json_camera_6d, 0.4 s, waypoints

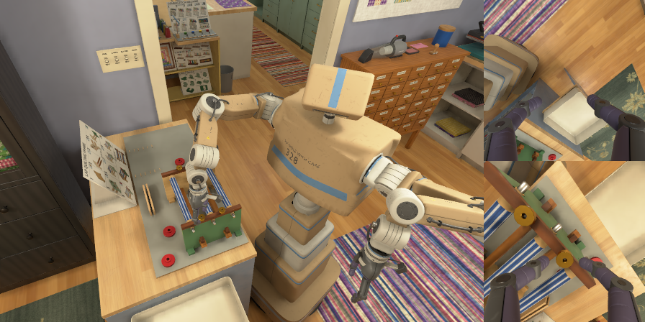R -155 207 1093, -3 72 69, -29 66 -70, 42, tips 0 -30 146, 0 29 146. L 319 355 819, -15 79 59, -22 56 -80, 65, tips 0 41 146, 0 -41 147. Base. Camera 1116, 3 -73 -69
{"right": {"position": [-0.155, 0.207, 1.093], "rotation": [0.957, 0.218, -0.189, -0.287, 0.658, -0.696], "gripper": 0.042, "thumb": [0.000, -0.030, 0.146], "index": [0.000, 0.029, 0.146]}, "left": {"position": [0.319, 0.355, 0.819], "rotation": [0.964, 0.248, -0.094, -0.221, 0.557, -0.801], "gripper": 0.065, "thumb": [0.000, 0.041, 0.146], "index": [0.000, -0.041, 0.147]}, "base": [0.000, 0.000, 0.000]}

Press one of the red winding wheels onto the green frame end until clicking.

{"right": {"position": [-0.154, 0.081, 1.131], "rotation": [0.995, 0.095, 0.032, -0.038, 0.650, -0.759], "gripper": 0.043, "thumb": [0.000, -0.030, 0.146], "index": [0.000, 0.029, 0.146]}, "left": {"position": [0.324, 0.453, 0.781], "rotation": [0.802, 0.373, -0.466, -0.595, 0.430, -0.679], "gripper": 0.065, "thumb": [0.000, 0.041, 0.146], "index": [0.000, -0.041, 0.147]}, "base": [0.000, 0.000, 0.000]}
